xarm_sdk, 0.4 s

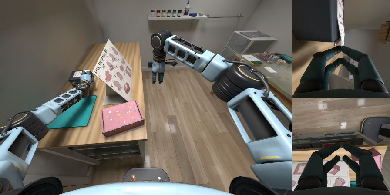R 576 -61 173, 2 0 -100, -100 -1 -2, 5, tips 18 -10 131, 19 11 131, -19 10 131, -19 -10 131. L 754 441 84, 95 25 -17, 17 5 98, 0, tips 18 5 129, 19 -4 130, -19 -4 130, -19 5 131. Base. Head 0 50. Camera 133 2 549, 64 0 -77, 0 -100 0
right.set_servo_cartesian([575.9, -60.8, 173.4, -178.6, -0.1, -89.6])
right.set_gripper_position(35)
right.move_thumb(18.2, -10.1, 130.7)
right.move_index(18.6, 10.7, 131.1)
right.move_middle(-18.6, 10.3, 131.4)
right.move_ring(-18.6, -10.1, 131.2)
left.set_servo_cartesian([753.9, 441.2, 83.7, 100.1, 0.0, 104.9])
left.set_gripper_position(0)
left.move_thumb(18.3, 5.1, 129.3)
left.move_index(18.6, -4.4, 130.5)
left.move_middle(-18.6, -4.5, 130.3)
left.move_ring(-18.6, 4.6, 131.0)
base.move(0.0, 0.0, 0.0)
head.move(-0.1, 49.9)

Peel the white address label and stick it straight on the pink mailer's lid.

right.set_servo_cartesian([575.2, -61.0, 173.8, -178.6, -0.1, -89.7])
right.set_gripper_position(39)
right.move_thumb(18.2, -10.0, 131.5)
right.move_index(18.6, 10.2, 131.5)
right.move_middle(-18.6, 10.2, 131.4)
right.move_ring(-18.6, -9.9, 131.3)
left.set_servo_cartesian([734.5, 435.5, 149.3, 100.6, -0.1, 104.9])
left.set_gripper_position(3)
left.move_thumb(18.3, -19.7, 112.5)
left.move_index(18.6, 34.4, 95.8)
left.move_middle(-18.6, 33.7, 96.4)
left.move_ring(-18.6, -35.7, 95.3)
base.move(-0.1, -0.2, 0.0)
